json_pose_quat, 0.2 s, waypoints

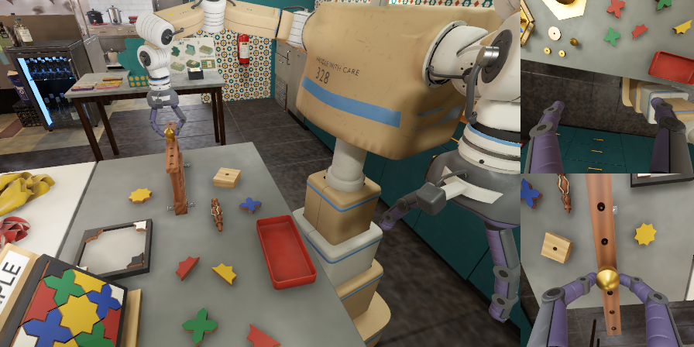R 486 -339 214, 0 0 -100, 94 -34 0, 26, tips 0 -21 145, 0 22 145. L 307 432 321, 0 0 -100, 0 -100 0, 126, tips 0 75 146, 0 -74 147. Base. Camera 608 523 599, -39 -73 -56, -88 47 0
{"right": {"position": [0.486, -0.339, 0.214], "rotation": [0.000, 0.819, 0.573, -0.002], "gripper": 0.026, "thumb": [0.000, -0.021, 0.145], "index": [0.000, 0.022, 0.145]}, "left": {"position": [0.307, 0.432, 0.321], "rotation": [0.001, 1.000, 0.000, -0.001], "gripper": 0.126, "thumb": [0.000, 0.075, 0.146], "index": [0.000, -0.074, 0.147]}, "base": [0.000, 0.000, 0.000]}

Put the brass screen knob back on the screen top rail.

{"right": {"position": [0.487, -0.339, 0.215], "rotation": [0.000, 0.815, 0.580, -0.003], "gripper": 0.013, "thumb": [0.000, -0.022, 0.145], "index": [0.000, 0.023, 0.145]}, "left": {"position": [0.307, 0.432, 0.322], "rotation": [0.000, 1.000, 0.000, -0.001]}}
